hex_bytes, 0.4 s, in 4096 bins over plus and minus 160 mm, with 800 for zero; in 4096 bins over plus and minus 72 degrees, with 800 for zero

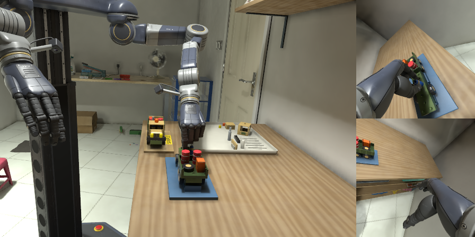R -270 184 519, 0 100 0, 80 0 -60, 96, tips 15 -12 123, 21 106 124, 4 106 125, -13 107 122, -28 104 102. L 40 305 769, 1 100 -3, -9 3 100, 2, tips 16 -35 124, 17 -58 125, 7 -45 63, -10 -42 56, -22 -42 51. Base. Camera 387, 2 27 96, 100 -6 0

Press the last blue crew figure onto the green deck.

8008008008008008000008008008008008008008008008008008008008008008007F77FF838800800800FF8800800800800800800800800800800800800800800800800800800
